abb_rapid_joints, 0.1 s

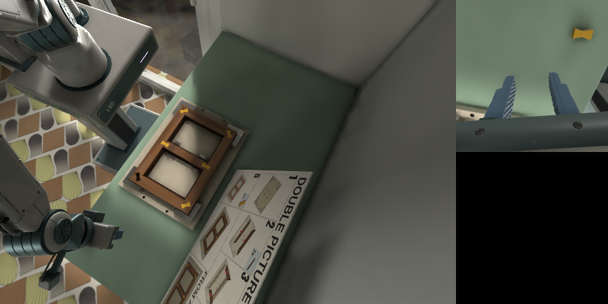R joints 43 37 -11 111 14 33 15, 359 -373 902, 1 1 -100, -98 -20 -1, 40. Torso joints 570. Base. Camera 639 -255 1522, -14 30 -94, 92 40 -1
MoveAbsJ [42.5,37.5,-11.5,110.7,13.9,33.2,14.9], vmax, fine, tool0;
g_MoveTo 39.9;
Set_torso [569.8];
Set_base [0.0,0.0,0.0];

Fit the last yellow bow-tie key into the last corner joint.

MoveAbsJ [48.9,38.4,-11.8,108.8,14.2,34.2,15.6], vmax, fine, tool0;
